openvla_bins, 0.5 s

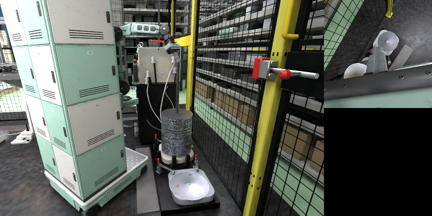R 113 -323 1210, 42 91 -5, -61 25 -75, 0. Camera 1076, 0 -95 -31

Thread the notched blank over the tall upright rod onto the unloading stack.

128 94 117 128 128 128 0
